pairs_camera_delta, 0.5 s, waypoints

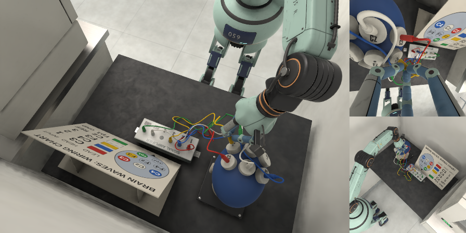R 148 42 594, -30 43 85, -71 -70 10, 5, tips 0 -18 147, 6 2 144, -7 1 144. Base. Camera 839, -1 -42 -91

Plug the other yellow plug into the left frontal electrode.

position x=+9 y=+13 z=+4 rotation rx=+0.0 ry=+0.1 rz=-0.1 grip=-5 thumb thumb_x=+0 thumb_y=+0 thumb_z=+0 index index_x=-12 index_y=-4 index_z=-7 middle middle_x=+12 middle_y=-2 middle_z=-7 | base forward=+0 left=+0 turn_left=+0.0
